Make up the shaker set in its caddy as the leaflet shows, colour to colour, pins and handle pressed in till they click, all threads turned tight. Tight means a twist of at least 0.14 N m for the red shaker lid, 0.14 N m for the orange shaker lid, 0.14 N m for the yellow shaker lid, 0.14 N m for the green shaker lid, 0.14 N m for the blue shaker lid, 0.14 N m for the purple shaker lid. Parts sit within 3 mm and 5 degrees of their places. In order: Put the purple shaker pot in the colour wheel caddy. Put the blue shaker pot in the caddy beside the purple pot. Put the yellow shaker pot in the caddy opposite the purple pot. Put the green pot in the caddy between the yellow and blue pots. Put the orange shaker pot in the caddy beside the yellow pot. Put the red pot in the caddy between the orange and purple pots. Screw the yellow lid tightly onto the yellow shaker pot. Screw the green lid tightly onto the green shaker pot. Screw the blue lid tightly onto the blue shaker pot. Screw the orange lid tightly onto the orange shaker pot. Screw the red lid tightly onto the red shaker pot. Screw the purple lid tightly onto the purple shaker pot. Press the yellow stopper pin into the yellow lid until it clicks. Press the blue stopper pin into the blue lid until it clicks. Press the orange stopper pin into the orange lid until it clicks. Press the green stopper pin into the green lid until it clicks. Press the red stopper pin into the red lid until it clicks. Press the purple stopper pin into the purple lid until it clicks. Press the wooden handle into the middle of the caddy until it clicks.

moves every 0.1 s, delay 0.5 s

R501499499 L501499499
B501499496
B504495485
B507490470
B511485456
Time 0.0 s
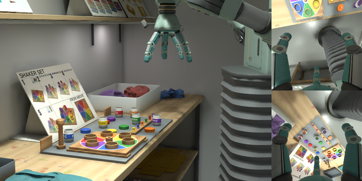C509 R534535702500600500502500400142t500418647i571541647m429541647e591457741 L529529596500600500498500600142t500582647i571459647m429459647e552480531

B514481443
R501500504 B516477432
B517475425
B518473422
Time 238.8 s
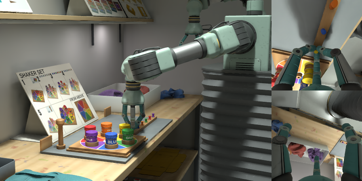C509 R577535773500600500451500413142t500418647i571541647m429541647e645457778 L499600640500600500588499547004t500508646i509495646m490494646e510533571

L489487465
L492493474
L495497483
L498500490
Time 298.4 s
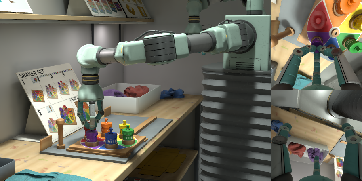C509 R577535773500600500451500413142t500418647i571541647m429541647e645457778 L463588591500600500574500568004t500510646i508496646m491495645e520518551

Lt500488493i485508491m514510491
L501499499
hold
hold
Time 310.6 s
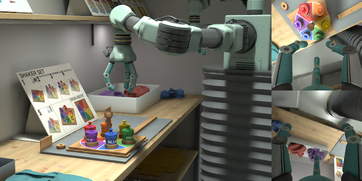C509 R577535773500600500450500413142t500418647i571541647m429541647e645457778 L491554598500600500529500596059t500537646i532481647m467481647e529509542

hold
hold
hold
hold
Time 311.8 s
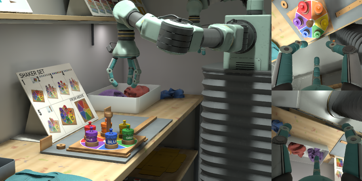C509 R577535773500600500451500413142t500418647i571541647m429541647e645457778 L493551598500600500530500595059t500537646i532481647m467481647e531509540

done
